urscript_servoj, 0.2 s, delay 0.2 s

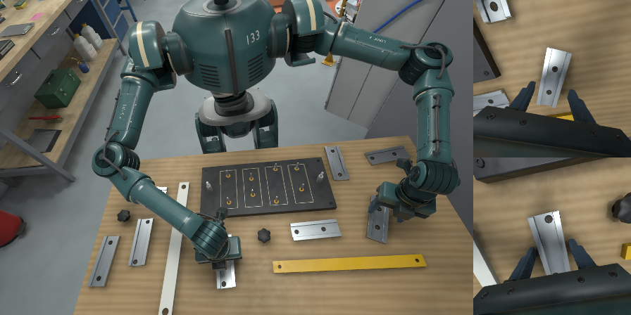R joints 72 22 -84 70 -105 83 -129, 542 -117 916, 0 1 -100, 5 100 1, 64. L joints 82 55 -95 81 88 -78 -5, 513 354 955, 0 0 -100, 53 85 0, 64. Torso joints 480. Base. Camera 679 -38 1601, -57 1 -82, 15 98 -9
servoj([1.2521, 0.3856, -1.4692, 1.2244, -1.8344, 1.4510, -2.2485]) # right
rq_move(106) # right
servoj([1.4334, 0.9535, -1.6597, 1.4154, 1.5272, -1.3609, -0.0889]) # left
rq_move(107) # left
set_torso([0.480])
set_base([0.000, 0.000, 0.0000])

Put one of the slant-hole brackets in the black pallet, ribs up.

rq_move(161) # right
